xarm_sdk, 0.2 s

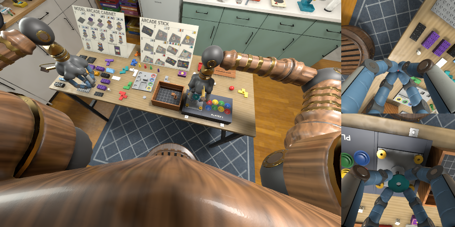R 487 -106 919, 0 0 -100, 70 71 0, 38, tips 0 -28 178, 30 1 178, 0 30 179, -28 0 178. L 454 519 988, 0 0 -100, 35 94 0, 5, tips 0 12 178, 13 0 177, 0 -12 178, -11 0 178. Base. Camera 85 17 1520, 41 4 -91, 11 -99 1
right.set_servo_cartesian([486.6, -106.3, 919.3, -179.8, -0.2, 135.3])
right.set_gripper_position(167)
right.move_thumb(0.0, -28.4, 178.5)
right.move_index(30.1, 0.7, 178.1)
right.move_middle(0.0, 29.7, 178.7)
right.move_ring(-28.4, -0.1, 178.4)
left.set_servo_cartesian([454.4, 519.0, 988.0, -179.8, 0.1, 159.5])
left.set_gripper_position(20)
left.move_thumb(0.0, 12.4, 178.4)
left.move_index(12.6, 0.1, 177.3)
left.move_middle(0.4, -11.8, 177.9)
left.move_ring(-11.2, 0.2, 177.8)
base.move(0.0, 0.0, 0.0)

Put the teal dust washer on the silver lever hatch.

right.set_servo_cartesian([487.0, -109.1, 911.0, -179.8, -0.2, 135.3])
right.set_gripper_position(103)
right.move_thumb(0.0, -22.8, 176.0)
right.move_index(24.2, 1.8, 175.4)
right.move_middle(-0.8, 21.7, 175.6)
right.move_ring(-21.5, -0.3, 175.9)
left.set_servo_cartesian([454.1, 518.7, 988.3, -179.8, 0.2, 159.5])
left.set_gripper_position(0)
left.move_thumb(0.0, 10.2, 176.9)
left.move_index(10.3, 0.1, 176.9)
left.move_middle(0.5, -8.9, 176.5)
left.move_ring(-8.3, 0.3, 176.3)
